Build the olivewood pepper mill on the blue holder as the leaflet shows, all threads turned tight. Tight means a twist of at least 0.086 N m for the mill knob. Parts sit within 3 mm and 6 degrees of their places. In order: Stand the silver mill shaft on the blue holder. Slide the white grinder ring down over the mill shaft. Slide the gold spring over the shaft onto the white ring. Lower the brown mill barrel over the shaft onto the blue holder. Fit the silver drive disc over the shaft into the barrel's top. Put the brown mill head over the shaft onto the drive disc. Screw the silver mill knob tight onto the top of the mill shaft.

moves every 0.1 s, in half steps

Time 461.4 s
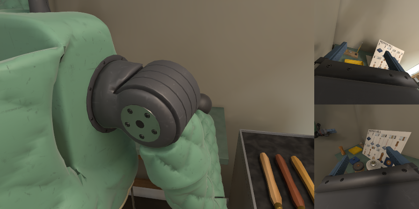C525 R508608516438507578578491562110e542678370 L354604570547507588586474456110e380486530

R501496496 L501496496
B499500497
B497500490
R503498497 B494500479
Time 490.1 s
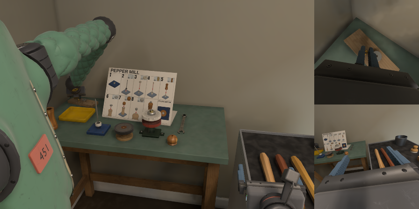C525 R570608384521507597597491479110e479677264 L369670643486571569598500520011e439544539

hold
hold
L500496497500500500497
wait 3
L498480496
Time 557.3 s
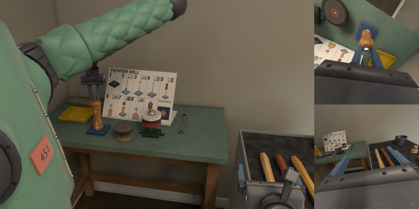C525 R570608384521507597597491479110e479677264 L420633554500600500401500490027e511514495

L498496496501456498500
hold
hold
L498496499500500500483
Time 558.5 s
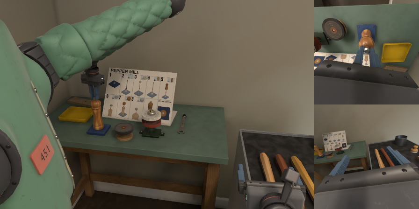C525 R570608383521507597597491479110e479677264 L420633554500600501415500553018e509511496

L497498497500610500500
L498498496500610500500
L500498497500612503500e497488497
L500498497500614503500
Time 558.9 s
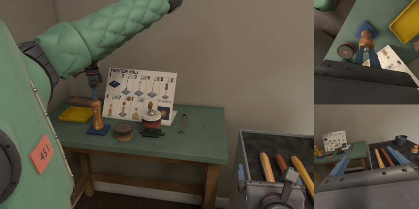C525 R570608384521507597597491479110e479677264 L420633554500600500482500598018e507508497

L497498497500612500500
L497498497500612500500
L497496497500612500500
L500496497500610500500e489482501
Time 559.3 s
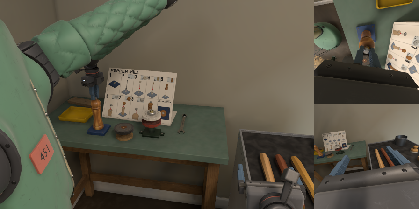C525 R570608384521507597597491479110e479677264 L420633554500600500561500579018e504504497

L498498496500612500500
L498498496500612500500
L498496496500610500500
L498496499500610500500
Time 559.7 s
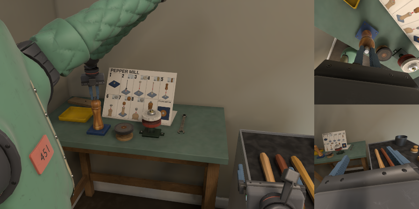C525 R570608383521507597597491479110e479677264 L420633553500600500600500508018e500499498

L498496499500612500500e478474505
L498496499500612500500
L497496497500610500500
L497496497500610500500
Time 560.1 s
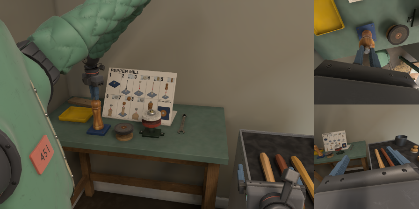C525 R570608384521507597597491479110e479677264 L420633554500600500579500439018e494492500

L498496496500612500500
L500496497500612500500
L500496497500610500500
L497496497500586500500
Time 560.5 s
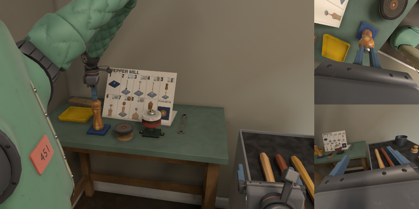C525 R570608384521507597597491479110e479677264 L420633554500600500500500400018e485483501

L497496497500542500500
hold
hold
L500496497500500500500
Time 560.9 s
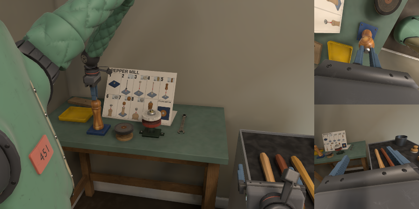C525 R570608384521507597597491479110e479677264 L420633554500600500489500401018e483481502

hold
L497496497501500498510
L497496497501500498509
hold
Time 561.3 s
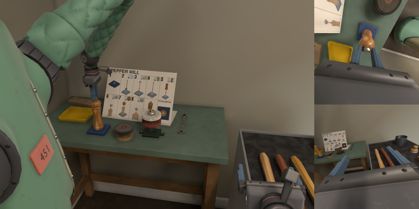C525 R570608384521507597597491479110e479677264 L420633554500600501489501401027e482481502

hold
L500498497500474500500
L500498497500430500500
L498496496500400500500
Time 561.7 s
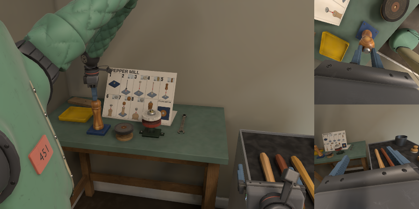C525 R570608384522507597597491479110e479677264 L420633554500600500523500403027e486484501

L497496497500392500500
L497498497501390498500
L497496497501390498500
L497496497500388500500
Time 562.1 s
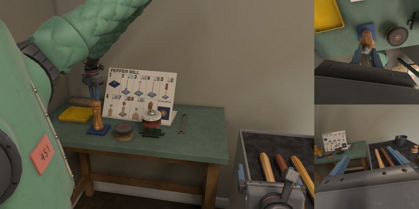C525 R570608384521507597597491479110e479677264 L420633554500600500588500452027e495492500

L497496497500390500500
L498498499501388498500
L500496497501390498500
L498496496500390500500
